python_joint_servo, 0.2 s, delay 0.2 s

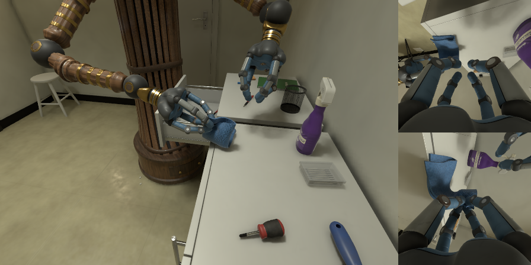R joints 77 50 -110 104 27 -11 54, 773 -191 884, 81 52 -28, 50 -34 80, 1, tips 0 -10 178, 10 4 178, -8 10 180, -17 0 180. L joints 35 63 -82 92 69 -58 -55, 801 -30 947, 31 -56 -77, 36 82 -45, 28, tips 0 24 179, 24 0 179, 0 -23 179, -24 0 179. Torso joints 354. Camera 1188 -504 1223, -67 45 -59, 56 83 -1
right.servo_j([1.337, 0.872, -1.912, 1.813, 0.473, -0.196, 0.934])
right.gripper.move(0.001)
right.move_thumb(0.000, -0.010, 0.178)
right.move_index(0.010, 0.004, 0.178)
right.move_middle(-0.008, 0.010, 0.180)
right.move_ring(-0.017, 0.000, 0.180)
left.servo_j([0.610, 1.096, -1.438, 1.598, 1.203, -1.010, -0.956])
left.gripper.move(0.028)
left.move_thumb(0.000, 0.024, 0.179)
left.move_index(0.024, 0.000, 0.179)
left.move_middle(0.000, -0.023, 0.179)
left.move_ring(-0.024, 0.000, 0.179)
torso.move(0.354)

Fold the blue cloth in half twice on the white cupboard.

right.servo_j([1.316, 0.903, -1.937, 1.854, 0.346, -0.251, 0.818])
right.gripper.move(0.000)
right.move_thumb(0.000, 0.020, 0.156)
right.move_index(-0.032, 0.000, 0.142)
right.move_middle(0.000, -0.035, 0.140)
right.move_ring(0.029, 0.000, 0.142)
left.move_thumb(0.000, 0.025, 0.179)
left.move_index(0.024, 0.001, 0.179)
left.move_middle(0.000, -0.024, 0.179)
left.move_ring(-0.023, 0.000, 0.179)
